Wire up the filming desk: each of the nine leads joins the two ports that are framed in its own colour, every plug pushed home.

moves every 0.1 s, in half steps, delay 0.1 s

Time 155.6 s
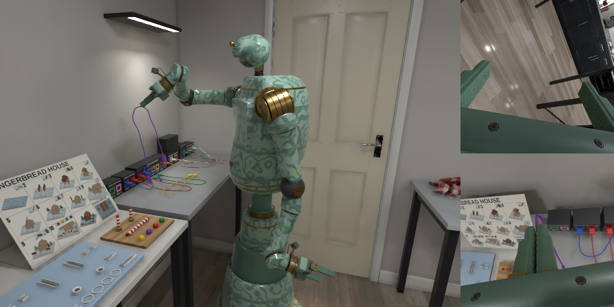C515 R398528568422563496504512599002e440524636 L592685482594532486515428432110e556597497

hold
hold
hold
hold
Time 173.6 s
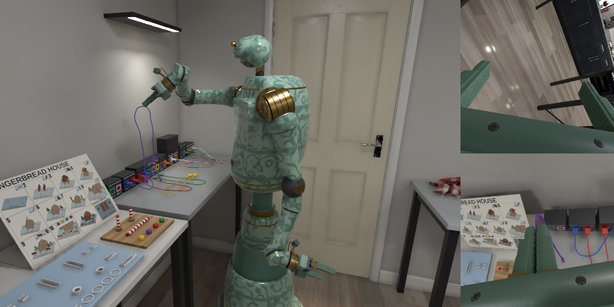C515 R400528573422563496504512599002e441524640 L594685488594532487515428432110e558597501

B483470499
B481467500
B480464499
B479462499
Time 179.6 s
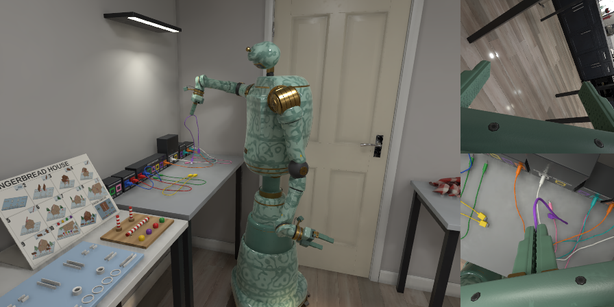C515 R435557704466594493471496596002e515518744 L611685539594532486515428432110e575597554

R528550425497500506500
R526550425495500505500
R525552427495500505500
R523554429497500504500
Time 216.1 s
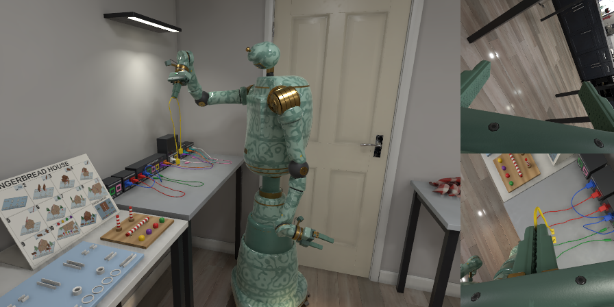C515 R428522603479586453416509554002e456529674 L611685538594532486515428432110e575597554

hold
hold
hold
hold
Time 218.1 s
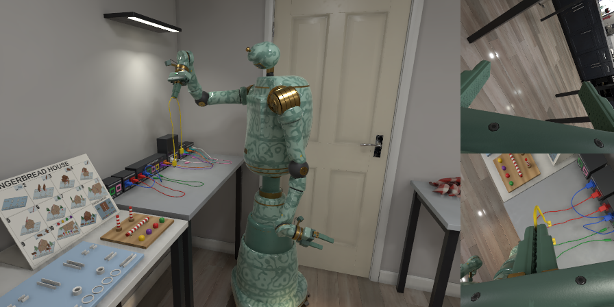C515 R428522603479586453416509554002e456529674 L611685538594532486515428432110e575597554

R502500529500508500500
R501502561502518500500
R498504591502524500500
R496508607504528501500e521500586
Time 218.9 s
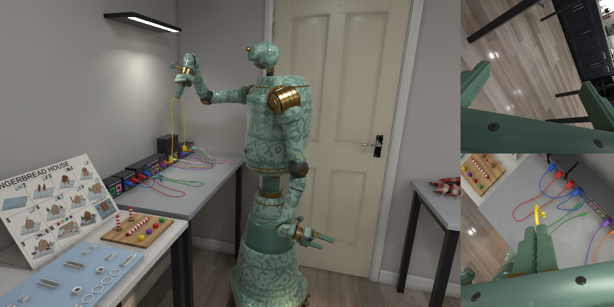C515 R426525633466587464436506576002e462529700 L611685538594532486514428432110e575597554

R486532607507534491500
R484536603508532489500e540506557
R486536595508530489500e536508544
R487534583508526489500e531506535
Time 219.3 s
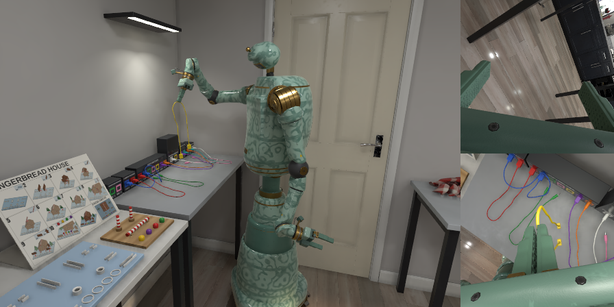C515 R423534660465591479459506591002e474530718 L611685539594532486515428432110e575597554

R487530571505522491500
R489528557505518493500
R491522543503514494500
R493516531503510494500
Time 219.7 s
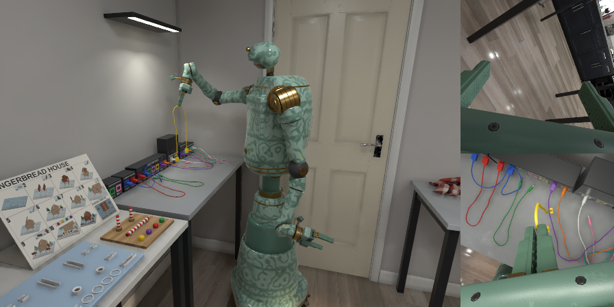C515 R420540673468594487473504596002e478531722 L611685539594532486515428432110e575597554

R498508516
hold
hold
hold
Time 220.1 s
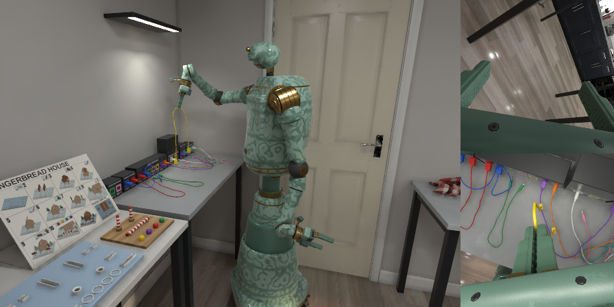C515 R420542677470595489478504597002e479531723 L611685539594532486515428432110e575597554

hold
hold
R502520498
R505542497
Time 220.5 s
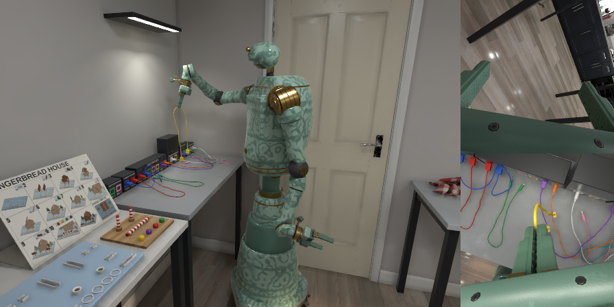C515 R420542677470595489477504597002e479531723 L611685539594532486515428432110e575597554

R508562485500502498500
R514574472
R521574457502500498500e504550488
R527566443
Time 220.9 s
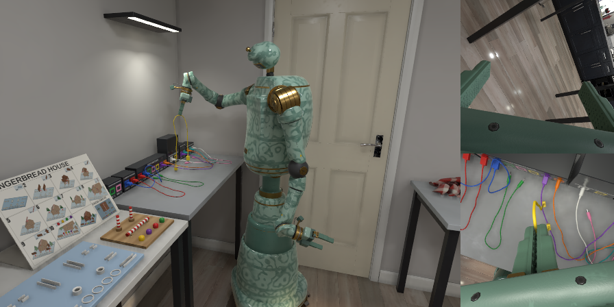C515 R421555674471595490478504598002e481539724 L611685539594532486515428432110e575597554

R532556434500500498500
R533548430500500498500
R531548428
R527548427500498498500
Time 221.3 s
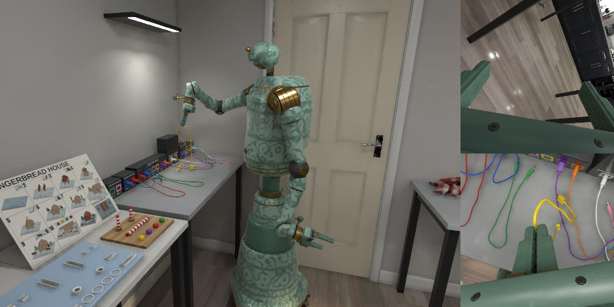C515 R428568660472595491478503598002e480547719 L611685539594532486515428432110e575597554

R525550427501498496500
R523552427e482540447
R521552428500500498500e486544445
R521552428e488540444
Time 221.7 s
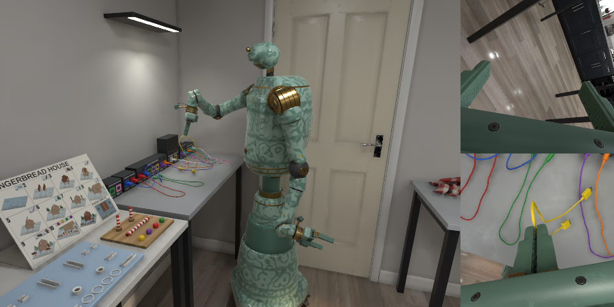C515 R433579644474596492478502597002e475554709 L611685539594532486515428432110e575597554

R519552428500500498500e491538442
R519554428e495540439
R519554428500500498500e499540437
R519554430e503538438
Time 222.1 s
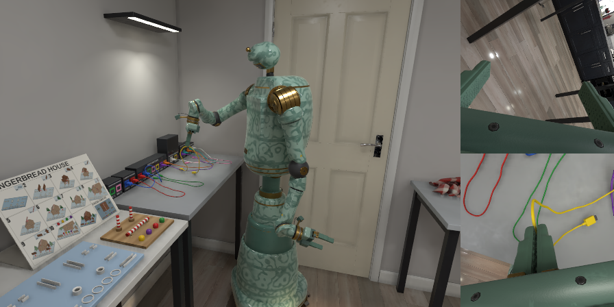C515 R437591628475597492478502597002e473563696 L611685539594532486515428432110e575597554

R517554430502500500500e506536436
R517554430502500500500e508534434
R517554428500500498500e512532435
R517554430
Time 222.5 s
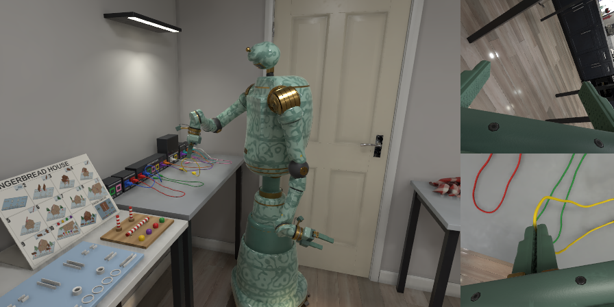C515 R441604612476597494478501598002e475571682 L611685538593532486515428432110e575597554

R517554430500500498500
R515554429
R515556429
R517556430500498500500
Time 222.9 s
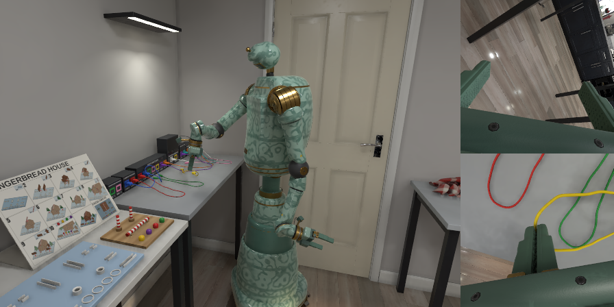C515 R444616597478597495478500598002e477576667 L611685539594532486515428432110e575597554

R517556430500500498500
R514554431
R513550441
R509542451
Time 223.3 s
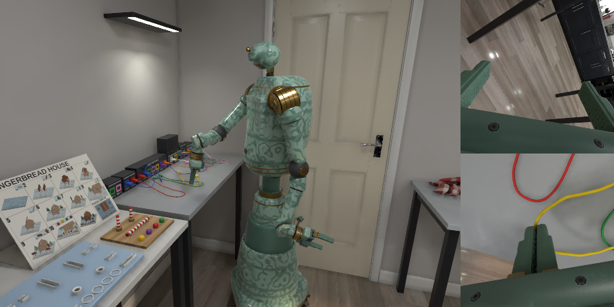C515 R448629581479598496479500598003e481577652 L611685538593532486515428432110e575597554

R507532465
R504522474
R502510486
R501502496
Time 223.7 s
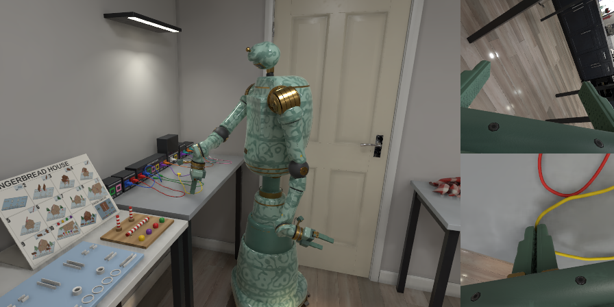C515 R450637573479598496478500598003e484577643 L611685538594532486515428432110e575597554

hold
hold
hold
hold
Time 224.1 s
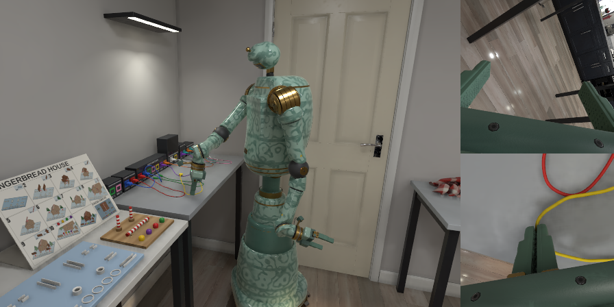C515 R450637572479598495478500598003e484577643 L611685539594532486515428432110e575597554

R500498500500500498520
hold
hold
hold
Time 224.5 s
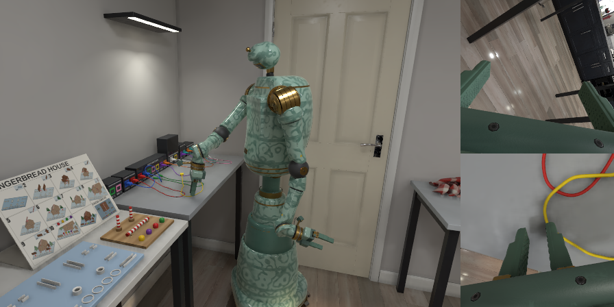C515 R450637572480598495478500598023e484576643 L611685538594532486515428432110e575597554

hold
hold
R498466502500504502510
R495432505499512504500
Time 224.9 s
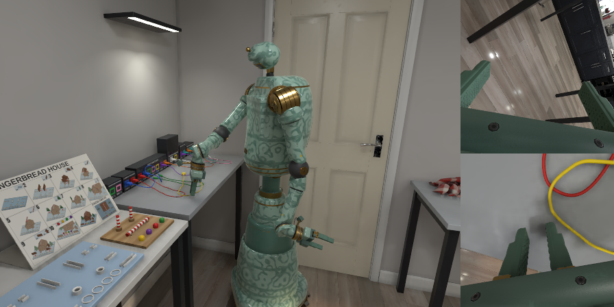C515 R450637572480598495478500598023e484576643 L611685538594532486515428432110e575597554

R489418519499530508500
R479424533500546514500
R460446561502556516500
R444474587504558517500
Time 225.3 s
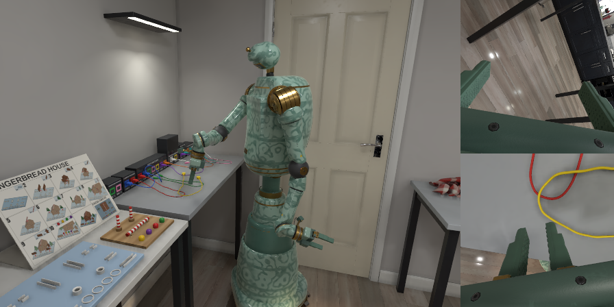C515 R447621576473596499499501600027e482576645 L611685538594532486515428432110e575597554

R435492606506556515500e502514543
R434500613506556515500
R446504619508556515500
R457504625510556516500
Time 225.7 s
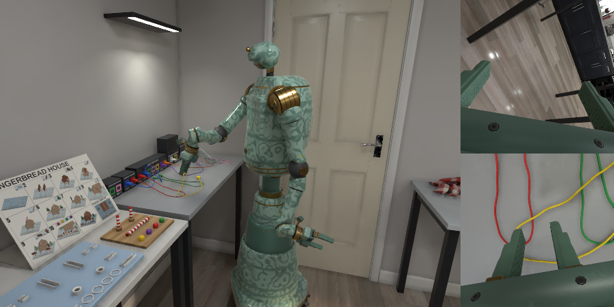C515 R434618597465592515541501591033e482579654 L611685539594532486514428432110e575597554

R470504629512556514500
R484502633514556512500
R497504629515556510500
R501508624515558508500
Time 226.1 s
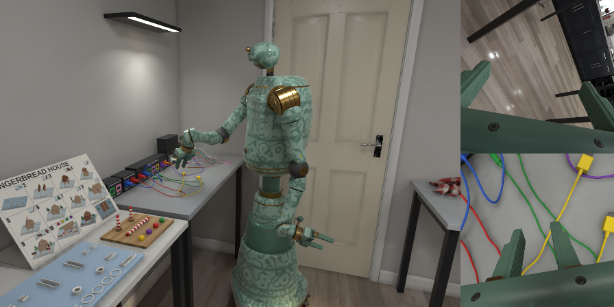C515 R427618625466587537574501567033e486583664 L611685538594532486515428432110e575597554

R505516602517558507500
R507524576517556507500
R504530539516544504500
R504534513512530502500
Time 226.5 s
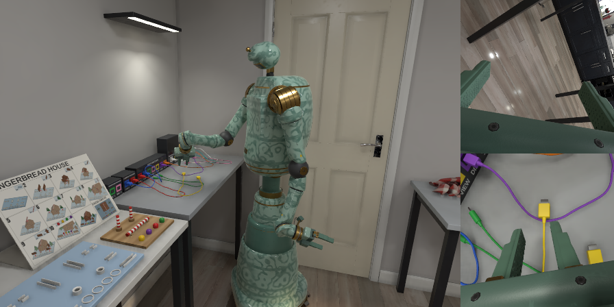C515 R428622647482580557595500530033e491587664 L611685539594532486515428432110e575597554

R502520500506516501500
R502506498
hold
hold
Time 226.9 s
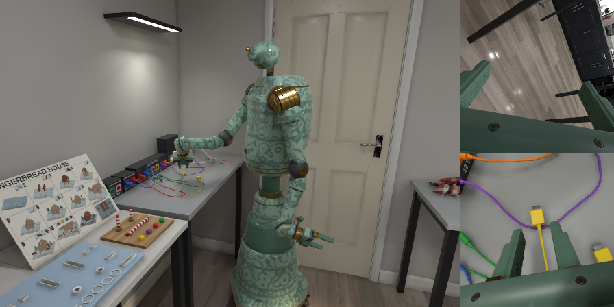C515 R428626649490577564599500516033e490586660 L611685538594532486515428432110e575597554

R495514517500500500497
R491528535500502500500
R492536541
R493538535
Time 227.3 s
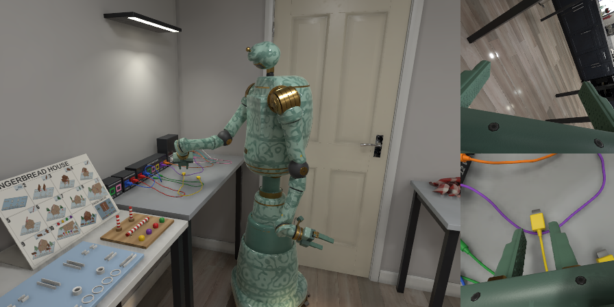C515 R428629652490576564599500515030e489585663 L611685538594532486515428432110e575597554

R495532521
R499528510
R502522502
R500514500
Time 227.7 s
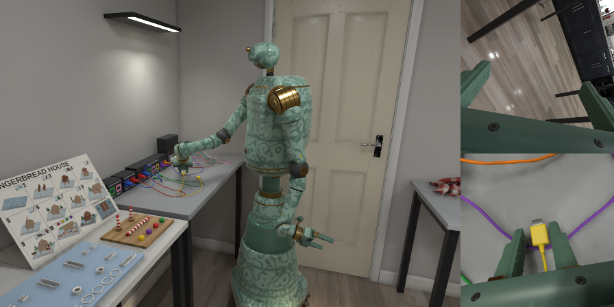C515 R426637658490576564599500515030e487584668 L611685538594532486515428432110e575597554

R500506500500502500500
hold
hold
hold
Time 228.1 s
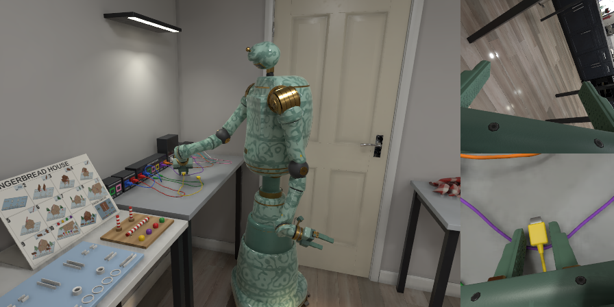C515 R426639658491576564599500514030e486584668 L611685538594532486515428432110e575597554

R500498500500500500470
Re497498508
hold
hold
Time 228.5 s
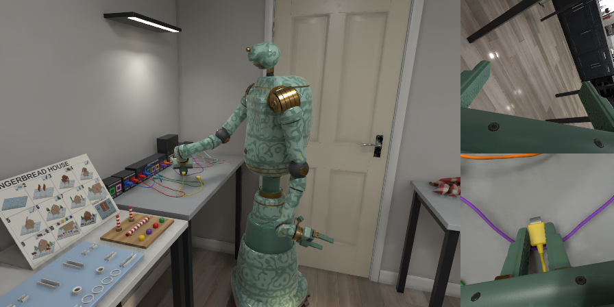C515 R426639658491576564599500514020e486584668 L611685538594532486515428432110e575597554

hold
hold
R500466502500498500500
R497432504500494500500
R493410507500480500500
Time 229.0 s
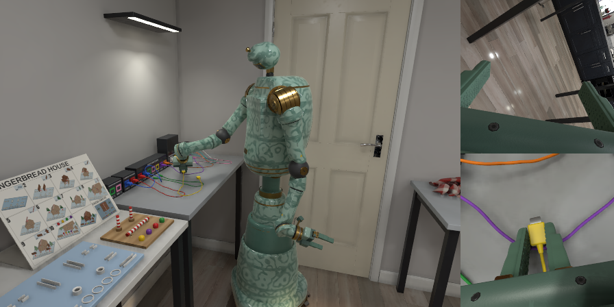C515 R426634658490577563599500516020e486584669 L611685538594532486514428432110e575597554

R485404506502464500500
R468432509502452500500
R454470511502446500500
R448496510500442500500
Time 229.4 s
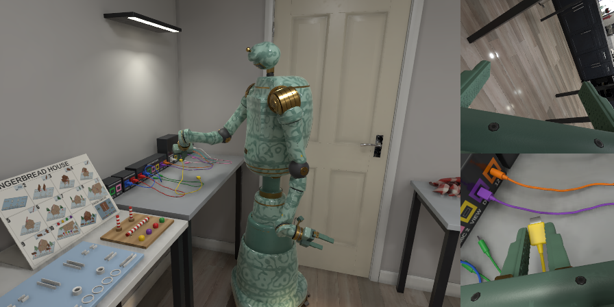C515 R421617659472576558590500543020e488585676 L611685538594532486515428432110e575597554

R451504505498440500500
R458508496498440500500
R463512490500442500500
R459530492500442500500
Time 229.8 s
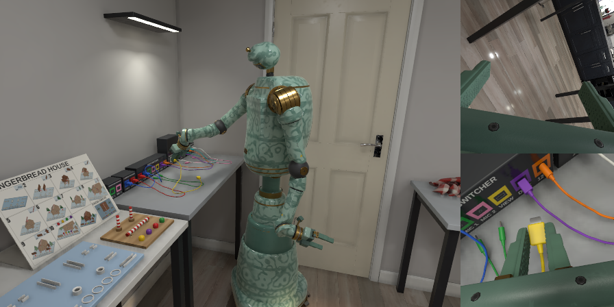C515 R411618659450576541563500577020e481574693 L611685538594532486515428432110e575597554

R454550497498444500500
R450554507498458500500
R450546513500474500500
R455528513500488500500
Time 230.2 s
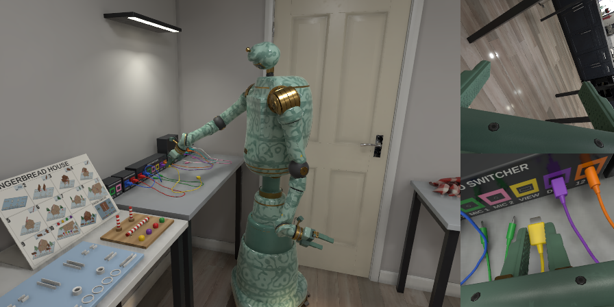C515 R401628660440577522534500594020e480569700 L611685539594532486515428432110e575597554

R466512511500494500500
R481502505
hold
hold
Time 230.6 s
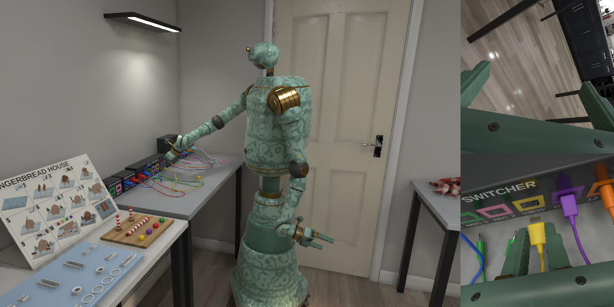C515 R394631661439577519530499596020e478568698 L611685539594532486515428432110e575597554

R492494501498500500500
R484490502
R484492502
R487496504
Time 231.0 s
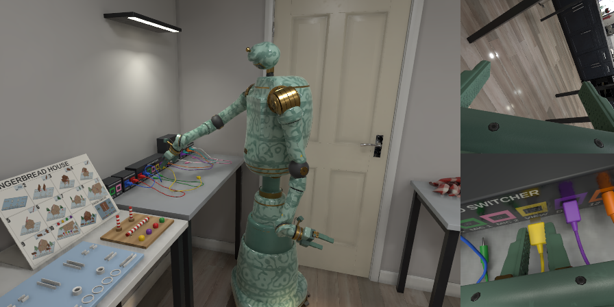C515 R392630661439577519529500596020e477567698 L611685539594532486515428432110e575597554

R491498505
R491500503
R490500502
R489500504
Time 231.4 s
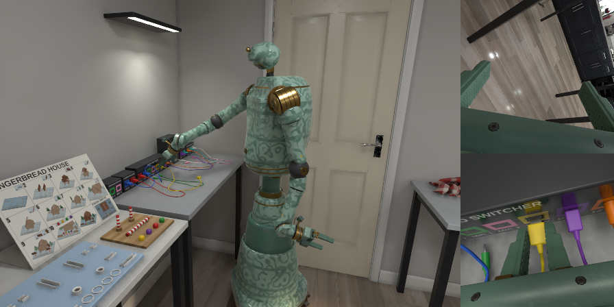C515 R390629662439577519530500596020e476566697 L611685539593532486515428432110e575597554

R489500504
hold
hold
R485500506
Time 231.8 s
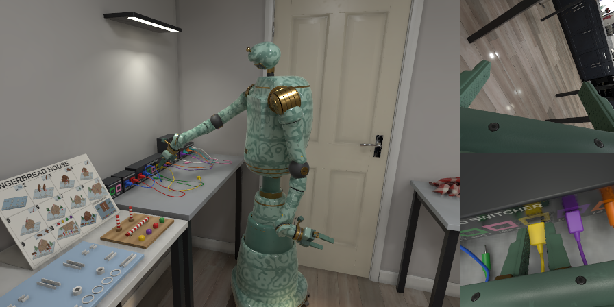C515 R390629662440578518530500596020e476566696 L611685538593533486515428432110e575597554

R476500509
R476500511
R474500510
hold
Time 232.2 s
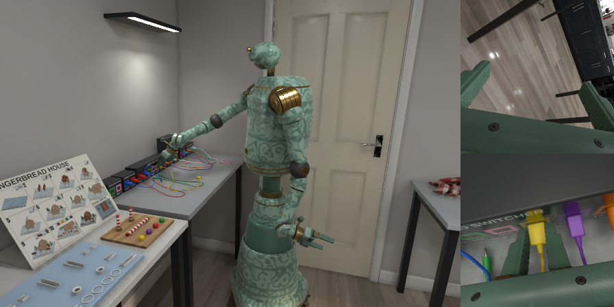C515 R388629662440578518529500596020e475566695 L611685538593533486515428432110e575597554

R483500507
R491500505
R502500502
hold
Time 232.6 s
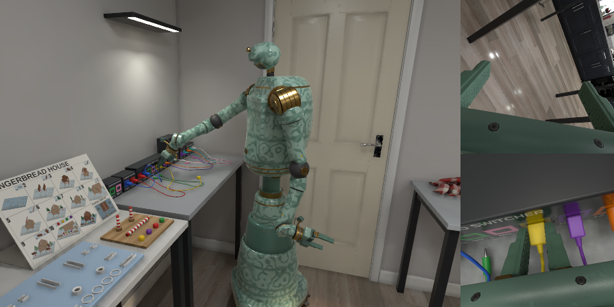C515 R388629662440578518529500596020e475566695 L611685538594532486515428432110e575597554

R502500500
hold
hold
R502500500500500500512
hold
